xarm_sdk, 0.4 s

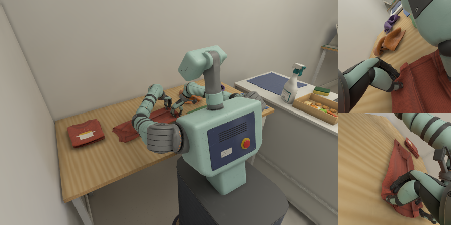R 524 -72 796, 0 0 -100, 26 97 0, 15, tips 12 24 105, 18 52 105, 4 52 105. L 643 -69 796, 1 0 -100, -42 91 -1, 11, tips 12 -26 105, 18 -51 106, 3 -50 105. Base. Camera -401 466 1523, 74 -39 -55, -48 -87 -4
right.set_servo_cartesian([523.8, -72.4, 796.1, -179.8, 0.2, 164.8])
right.set_gripper_position(163)
right.move_thumb(12.0, 23.8, 104.9)
right.move_index(17.8, 52.1, 105.2)
right.move_middle(3.8, 51.7, 105.0)
left.set_servo_cartesian([642.6, -68.9, 795.8, -179.7, 0.2, -155.2])
left.set_gripper_position(119)
left.move_thumb(12.2, -26.5, 105.2)
left.move_index(17.8, -50.7, 105.6)
left.move_middle(3.4, -50.1, 105.4)
base.move(0.0, 0.0, 0.0)

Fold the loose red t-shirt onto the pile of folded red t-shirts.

right.set_servo_cartesian([525.8, -67.6, 792.7, -179.8, 0.2, 164.8])
right.set_gripper_position(0)
right.move_thumb(13.0, 31.5, 105.0)
right.move_index(17.7, 43.0, 105.6)
right.move_middle(3.8, 44.0, 105.3)
left.set_servo_cartesian([641.3, -65.3, 792.8, -179.8, 0.1, -155.2])
left.set_gripper_position(0)
left.move_thumb(12.2, -34.7, 105.2)
left.move_index(17.9, -40.9, 104.9)
left.move_middle(3.4, -41.6, 104.5)
